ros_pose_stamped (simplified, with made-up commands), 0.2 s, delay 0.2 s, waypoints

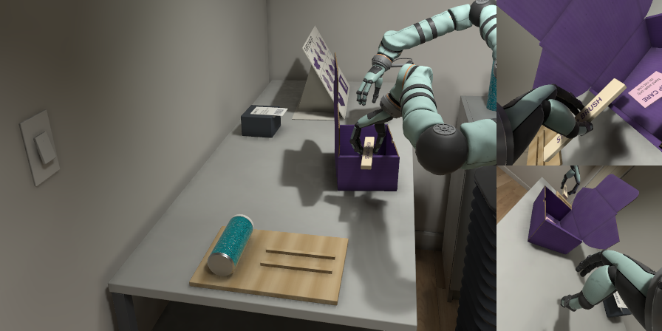R 448 -422 122, 14 8 -99, 63 77 15, 50, tips 12 8 105, 18 71 105, 4 70 105. L 477 19 140, 0 1 -100, -99 10 0, 20, tips 13 -23 105, 18 -55 106, 3 -56 105. Base. Camera 570 1243 666, 15 -89 -42, -99 -15 -5
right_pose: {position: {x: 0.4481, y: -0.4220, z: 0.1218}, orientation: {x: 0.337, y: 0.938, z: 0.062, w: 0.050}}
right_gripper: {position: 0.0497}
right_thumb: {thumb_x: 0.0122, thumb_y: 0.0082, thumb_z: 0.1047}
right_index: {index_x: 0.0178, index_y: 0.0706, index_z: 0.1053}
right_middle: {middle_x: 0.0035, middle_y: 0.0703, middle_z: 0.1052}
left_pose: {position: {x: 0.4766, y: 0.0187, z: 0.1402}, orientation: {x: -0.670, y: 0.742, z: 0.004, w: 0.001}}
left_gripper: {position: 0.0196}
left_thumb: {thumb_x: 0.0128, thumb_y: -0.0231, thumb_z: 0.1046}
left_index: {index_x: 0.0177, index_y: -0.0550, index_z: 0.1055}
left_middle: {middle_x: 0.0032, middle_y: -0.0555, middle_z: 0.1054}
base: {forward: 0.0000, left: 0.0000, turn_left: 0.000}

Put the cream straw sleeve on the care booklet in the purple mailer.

right_pose: {position: {x: 0.4480, y: -0.4210, z: 0.1223}, orientation: {x: 0.330, y: 0.941, z: 0.063, w: 0.049}}
right_gripper: {position: 0.0498}
right_thumb: {thumb_x: 0.0123, thumb_y: 0.0080, thumb_z: 0.1047}
right_index: {index_x: 0.0171, index_y: 0.0699, index_z: 0.1054}
right_middle: {middle_x: 0.0036, middle_y: 0.0708, middle_z: 0.1056}
left_pose: {position: {x: 0.4912, y: -0.0942, z: 0.1349}, orientation: {x: -0.660, y: 0.751, z: 0.000, w: -0.002}}
left_gripper: {position: 0.0056}
left_thumb: {thumb_x: 0.0147, thumb_y: -0.0331, thumb_z: 0.1026}
left_index: {index_x: 0.0175, index_y: -0.0492, index_z: 0.1041}
left_middle: {middle_x: 0.0033, middle_y: -0.0516, middle_z: 0.1043}
base: {forward: 0.0001, left: -0.0002, turn_left: 0.000}
